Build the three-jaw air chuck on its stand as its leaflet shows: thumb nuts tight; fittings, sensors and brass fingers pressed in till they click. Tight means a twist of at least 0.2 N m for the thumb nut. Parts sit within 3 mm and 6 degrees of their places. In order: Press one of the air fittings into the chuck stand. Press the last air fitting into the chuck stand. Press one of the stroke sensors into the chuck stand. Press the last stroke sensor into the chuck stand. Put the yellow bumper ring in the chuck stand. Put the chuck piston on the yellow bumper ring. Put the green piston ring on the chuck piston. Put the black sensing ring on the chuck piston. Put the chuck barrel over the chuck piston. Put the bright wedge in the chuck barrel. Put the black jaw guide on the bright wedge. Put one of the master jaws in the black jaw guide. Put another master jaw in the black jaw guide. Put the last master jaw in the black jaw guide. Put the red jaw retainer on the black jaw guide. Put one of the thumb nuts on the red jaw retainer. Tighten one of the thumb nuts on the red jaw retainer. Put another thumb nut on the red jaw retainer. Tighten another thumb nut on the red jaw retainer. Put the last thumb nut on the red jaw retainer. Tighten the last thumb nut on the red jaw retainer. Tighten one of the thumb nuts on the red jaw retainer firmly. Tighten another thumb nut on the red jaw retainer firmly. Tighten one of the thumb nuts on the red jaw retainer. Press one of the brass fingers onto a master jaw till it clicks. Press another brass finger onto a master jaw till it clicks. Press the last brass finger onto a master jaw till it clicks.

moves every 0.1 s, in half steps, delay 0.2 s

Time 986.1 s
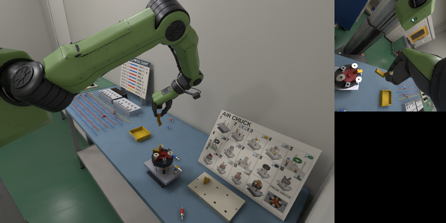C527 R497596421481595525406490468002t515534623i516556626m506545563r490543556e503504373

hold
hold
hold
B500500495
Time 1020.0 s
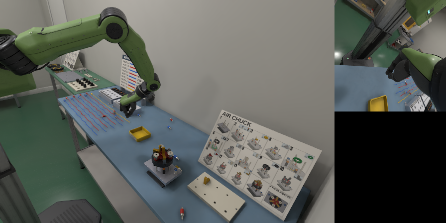C527 R457614448488597519401490489000t510543623i521548625m506544573r490540565e459510417

R499556502e500548504
R499552502e501548503
R499544502i499502500e500544500
R501532503e499538497
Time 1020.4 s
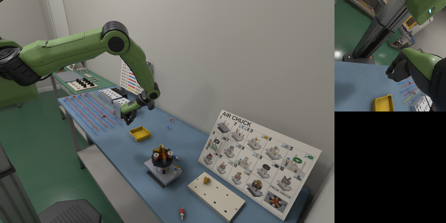C527 R457626448488598518401490489000t510543623i521548625m506544573r490540565e459520418

R501516503
hold
hold
Ri500503501
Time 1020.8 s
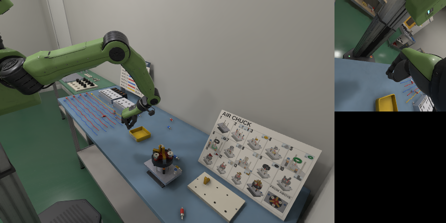C527 R458631449488597519401490489000t510542623i520547624m506544573r490540565e459528417

Ri501503501
Rt502501501i501503501
Rt502501500
Rt502500501i500503501
Rt502498500i500504501
Rt502499501m500500501r500500501
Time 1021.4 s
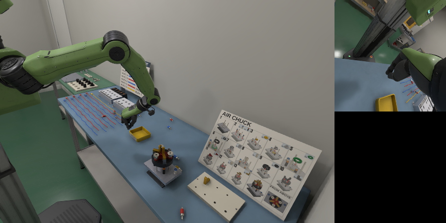C527 R457631449488597519401490489000t510543623i520549625m506544573r490540565e459527417

R500500500t502500500i500502500
Rt502500500
Ri500504501
hold
Ri500504501
Rt502501500
Ri500503500
hold
hold
hold
hold
Ri500504501
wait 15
Rt502500500
hold
hold
Rt502501500
Ri501503501
Rm500500499
hold
hold
Ri500503500
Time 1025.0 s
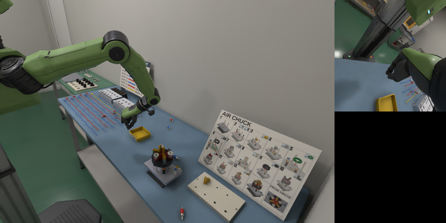C527 R457631449488597519401490489000t510542623i521548625m506544573r490540566e459527417

hold
hold
hold
hold
Rm500500501
hold
Rt502501500
hold
hold
hold
hold
hold
hold
Ri499503500
hold
hold
hold
Ri500504501
hold
Rt502501500
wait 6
Ri501504501
hold
hold
hold
R515496506504504495500t502500500
R530492511506508490500t502497501i500506502
R540488513507512488500t502490501i499513502
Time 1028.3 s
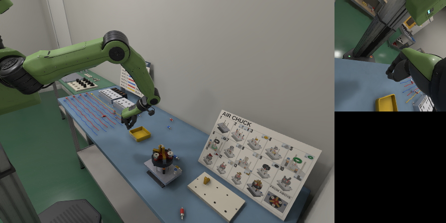C527 R458631449488597519401490489000t510542624i520548625m506544574r490540566e459527417

R543486512508514486500t502485500i498518501
R544484513509514486500t502486500i498517500
R544484513509514486500
R544482513509514486500t501497500i498505499
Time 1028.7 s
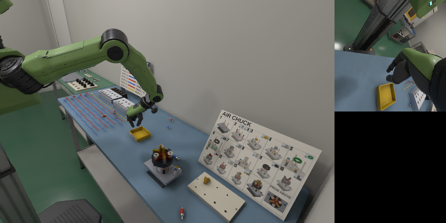C527 R468628452501597526400501499009t512529624i519563627m506544574r490540566e459526412

R545482511509514486500t501499500
R545480511509514486500t501500500i498499499
R546480509509514486500i500499500
R546478509509514486500i499500500
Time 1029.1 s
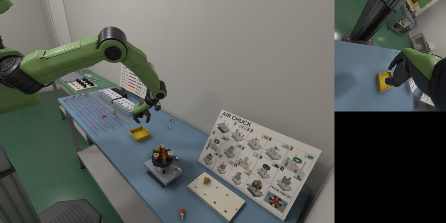C527 R477625454511594531401509508016t513525624i517568626m506544574r490540566e459524409

R545478506509514488500i499500500
R543478506509514488500t501501500
R545476505509516486500
R546476503509516488500
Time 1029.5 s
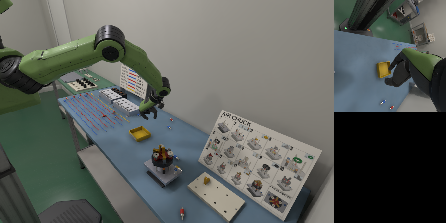C527 R488619456525590536404518521015t514526624i516568626m506544574r490540566e459523403

R544474502511516489500
R542474501511514489500
R545472500511514489500
R545472500509516488500
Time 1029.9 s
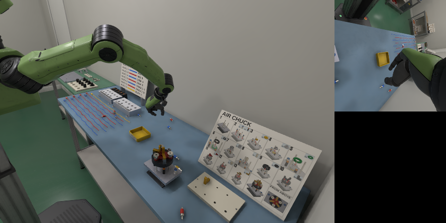C527 R497614457535585538408524532015t515526624i516568626m506544574r490540566e458523399

R544472497511516489500
R543472495511516489500
R543472495511516489500
R541470494510516491500
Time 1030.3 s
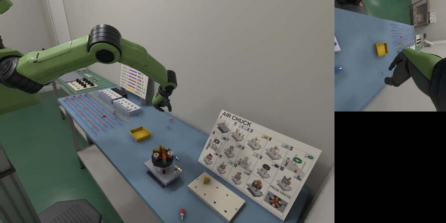C527 R508607456548578540416529545015t515526624i516568626m506544574r490540566e457523393

R541470492510516491500
R542470490510516491500
R540470490510516491500
R541468488511516489500
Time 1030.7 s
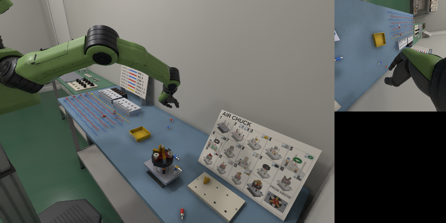C527 R517601454558572539424530557015t515526624i516568626m506544574r490540566e457523389

R540470485512516490500
R538470485512516492500
R538470485510516491500
R539468483512516492500
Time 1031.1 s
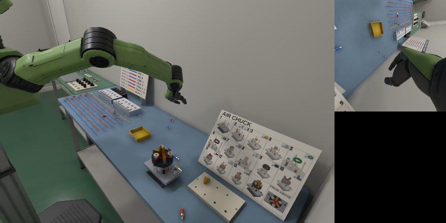C527 R526594451567565537433530568015t515526624i516568626m506544574r490540566e456524384

R537470482511518494500
R535468481511518494500
R536470479512516492500
R535470477512516492500
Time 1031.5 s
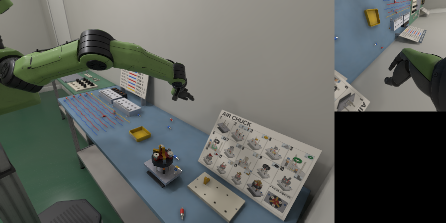C527 R534588448573559534442528577015t515526624i516568626m506544574r490540566e455525381

R535472477511516494500
R533470474511516494500
R533472474511516494500
R532472474513518494500
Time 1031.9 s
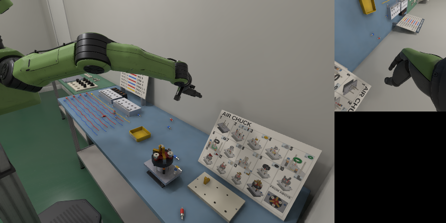C527 R542580442581551529455523586015t515526624i516568626m506544574r490540566e454527376

R530472471513518494500
R530474471513516494500
R529474470511516494500
R529474468511516494500
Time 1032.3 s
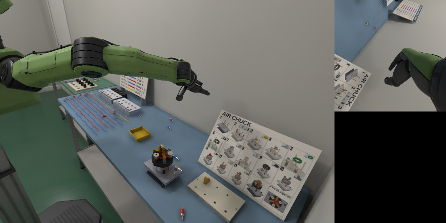C527 R549574435586546523467516593015t515526624i516568626m506544574r490540566e454529373

R527474468513518494500
R526480467514518497500
R526476467512516496500
R526478465513516494500
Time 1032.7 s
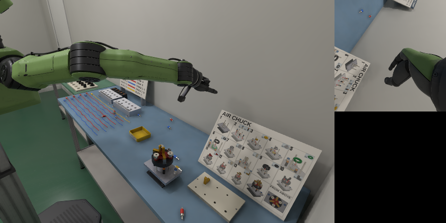C527 R554570429590541516478509597015t515526624i516568626m506544574r490540566e453530370

R524480464513516494500
R522482464512516496500
R522482464512516496500
R521482463514516497500
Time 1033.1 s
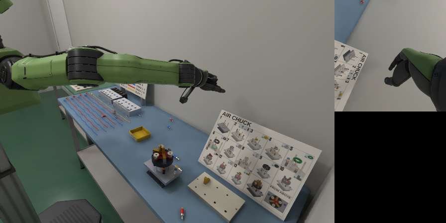C527 R560565421592537509490501599015t515526624i516568626m506544574r490540566e452533367

R521484463514516497500
R519486460514516497500
R519486460514516497500
R518488460514518497500
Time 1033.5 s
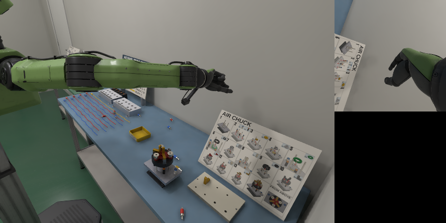C527 R565561412594534501503489599015t515526624i516568626m506544574r490540566e452538365

R516490459513518499500
R515492461513516499500
R515492461514516497500
R514496458513516499500
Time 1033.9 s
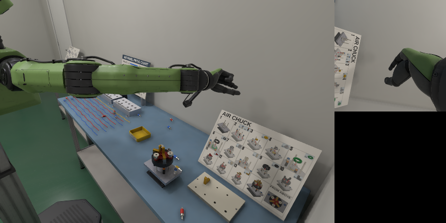C527 R568559404594534494514480597015t515526624i516568626m506544574r490540566e451539363

R513492460513516499500
R511498461513516499500
R511500459513516499500
R511500459513516499500
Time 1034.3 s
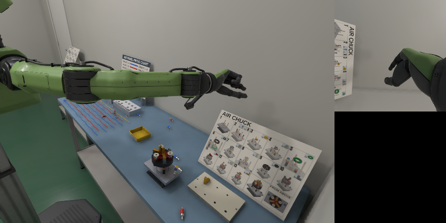C527 R572558394593534485526469592015t515526624i516568626m506544574r490540566e451544361

R511502461515516499500
R509504460515516499500
R509504460513516499500
R506506462513516499500
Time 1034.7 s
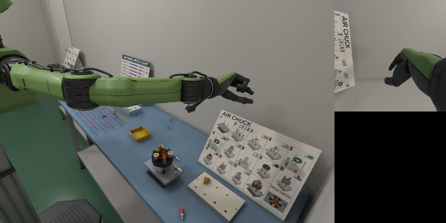C527 R574558386591535479535461585015t515526624i516568626m506544574r490540566e451546360

R506508462515516499500
R506510462515516501500
R505512464515516501500
R505512464515516501500
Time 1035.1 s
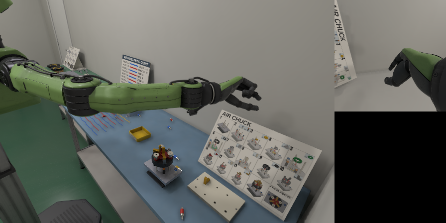C527 R575560377588538473544452576015t515526624i516568626m506544574r490540566e450550360

R503514465515514499500
R502516467515514501500
R502518467515516501500
R502516467515516501500
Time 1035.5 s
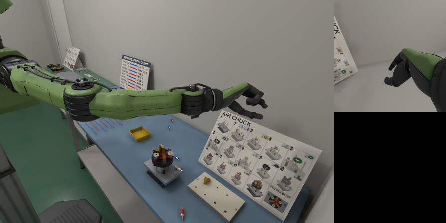C527 R576564368584543467553444563015t515526624i516568626m506544574r490540566e450555360

R501522470515514501500
R501522470515514501500
R501524470516516502500
R500524472516516502500
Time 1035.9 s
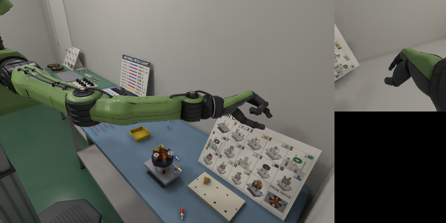C527 R576568362581546463559439552015t515526624i516568626m506544574r490540566e451558360

R499524476514514503500
R499516487507508503500
R500504496
hold
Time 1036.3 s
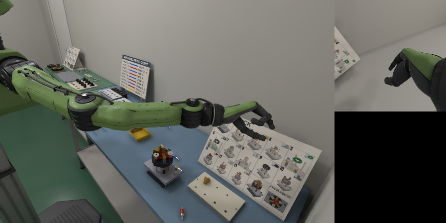C527 R576573356576552461565435539015t515526624i516568626m506544574r490540566e451562361

R499498502500500500500
R500504500502502501500
R499510491506506500500
R498524482512510502500
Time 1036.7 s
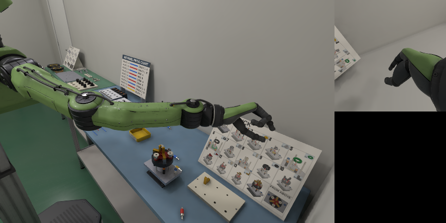C527 R576574356575553460566435538015t515526624i516568626m506544574r490540566e451562362

R498530478516514504500
R497532480516514504500
R496532483516514504500
R495534485516514504500
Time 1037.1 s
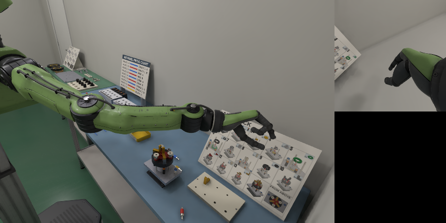C527 R576579352571558460569433527015t515526624i516568626m506544574r490540566e451565363

R495534485516514504500
R494536487515514506500
R493538491515514506500
R492536493516514504500
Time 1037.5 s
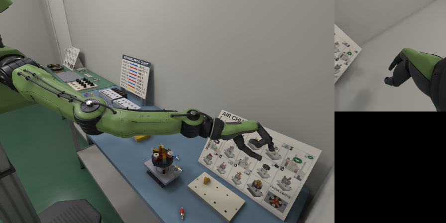C527 R574588348564565460574434510015t515526624i516568626m506544574r490540566e452569366

R491538495515514506500
R491538495515514506500
R492542499515512506500
R491542501515512506500
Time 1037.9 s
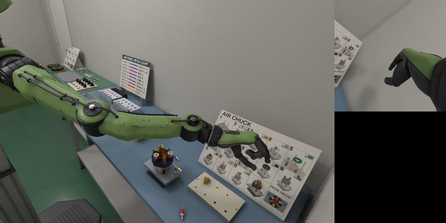C527 R573595347558572461577436497015t515526624i516568626m506544574r490540566e452571368

R490542505517514506500
R491540507517514506500
R490540509515512506500
R489542511514512508500
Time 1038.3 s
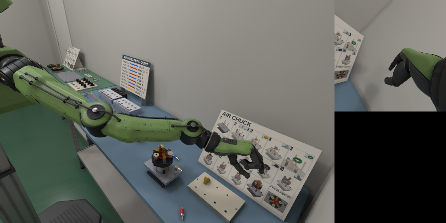C527 R571605348551579466578441480015t515526624i516568626m506544574r490540566e453575372

R489542513514512508500
R489544517516512508500
R488542521516512508500
R487542523516512508500
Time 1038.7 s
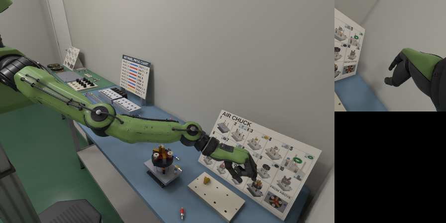C527 R568614350544584470579447468015t515526624i516568626m506544574r490540566e454577375

R486542525516512508500
R485542528515512510500
R486540531515512510500
R485540533515510510500
